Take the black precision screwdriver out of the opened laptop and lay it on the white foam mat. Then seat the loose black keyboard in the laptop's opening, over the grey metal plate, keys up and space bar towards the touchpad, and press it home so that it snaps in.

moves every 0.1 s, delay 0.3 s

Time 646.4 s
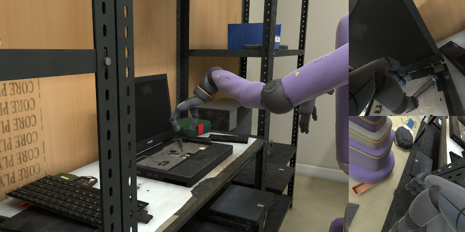C511 R653577604528592526432539438083t517489604i526592607m507592607e707495619 L509563527499600501600501500034t516484606i526435606m507435606e559530468

Lt501493500
Lt500497500
hold
hold
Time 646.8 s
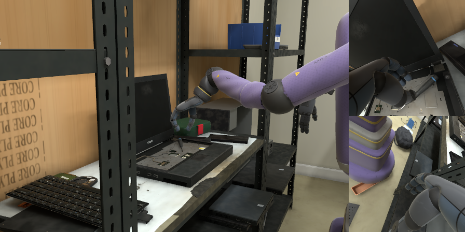C511 R653577604528592526431539438083t517489604i526592607m507592607e708495619 L509563527499600501600501500021t518470606i526434606m507434606e559530468

R502506515
hold
R502506515501502499500
hold
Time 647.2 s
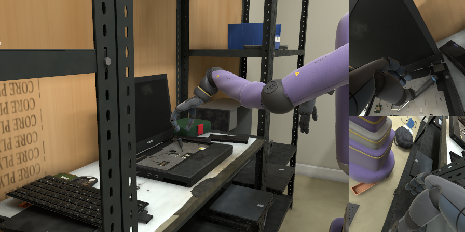C511 R653577604528592526431539438083t517489604i526592607m507592607e708495619 L509563527499600501600501500019t518469606i526434606m507434606e559530468

R503506515
L477549469
L475561468487486492500
L473575466486483491500
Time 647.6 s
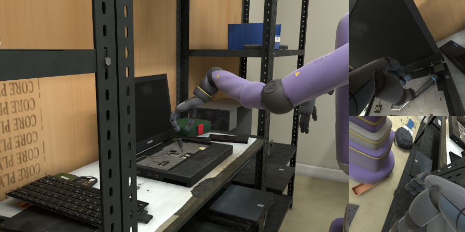C511 R653577603528592525431538438083t517489604i526592607m507592607e708495619 L509563527499600501600501500019t518469606i526434606m507434606e559530468

L472582464486483491500
L471586458485483491500
L473586452484484491500
R502506515 L475583448
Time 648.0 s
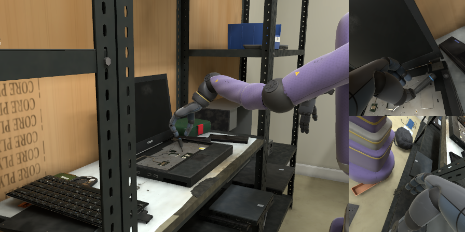C511 R653577603528592525431538438083t517489604i526592607m507592607e708495619 L508571529500600500600500505019t518469606i526434606m507434606e562529472

L475578445
hold
R502506515502502499500
Lt499500500i500499501m500499501
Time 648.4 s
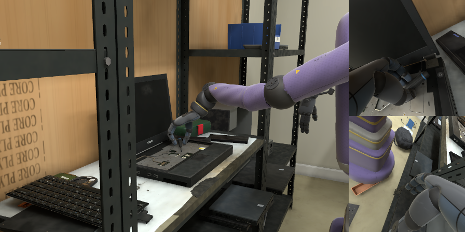C511 R653577603528592526431538438083t517489604i526592607m507592607e708495619 L507576530499600501600501507019t518469606i526435606m507435606e563528476

R502506515
L477568445t498500500
L477565446e493526452
L476565446t500499499
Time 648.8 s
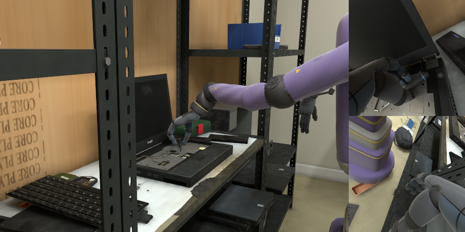C511 R653577603528592526431538438083t517489604i526592607m507592607e708495619 L507576530499600501600501507019t518470606i526435606m507435606e563528476

L476565447t502499500
Li500500499m500500499
R502506514
Lt502492498i500500499m500500499
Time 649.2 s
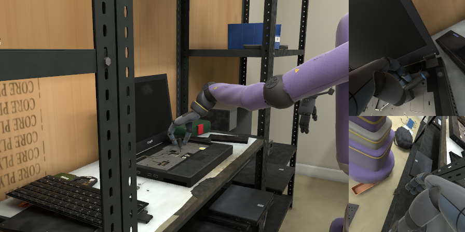C511 R653577604528592526431538438083t517489604i526592607m507592607e708495619 L507576530500600500600500506020t517469605i526434607m507434607e563528475

Lt502490497
hold
Lt502491496i500502501m500502501
Lt502491496
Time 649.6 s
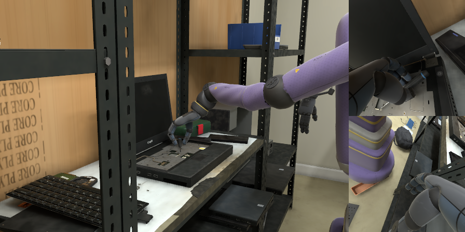C511 R653577603528592526431538438083t517489604i526592607m507592607e708495619 L507576530500600500600500506015t519464605i526433606m507433606e563528475

Lt501491496
Lt500491495i500503500m500503500
Lt500491495
hold
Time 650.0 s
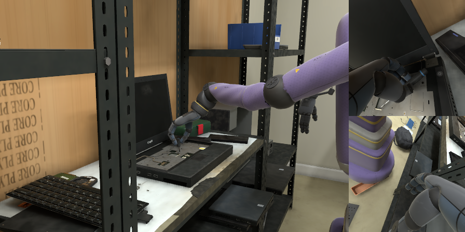C511 R653577603528592526431538438083t517489604i526592607m507592607e708495619 L507576530500600500600500506008t521457602i526433607m507433607e563528475

hold
L474560449t500494497
L475554450485486491500
L475544454
